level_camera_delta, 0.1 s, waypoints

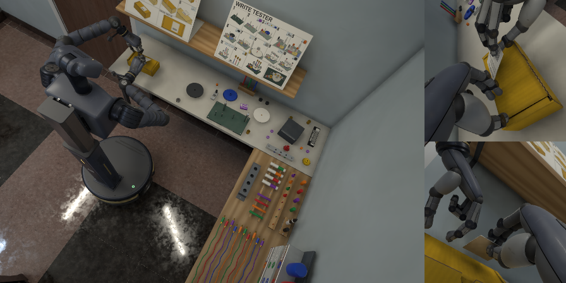R -283 1421 1207, 39 47 79, 21 -88 42, 0, tips 15 42 124, 24 53 125, 6 53 125, -10 43 56, -22 42 51. L -335 1443 1289, 10 99 9, -91 5 42, 28, tips 15 -25 125, 23 -69 125, 6 -69 125, -10 -40 66, -22 -39 59. Base. Camera 2324, 11 90 41, 99 -12 0

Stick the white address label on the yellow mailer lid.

R502514500500500500500t502510495i498493497m499494497r500500500l501500500 L499499501500499500501t500500500i500500500m500500500r500500501l500500499 B500500501
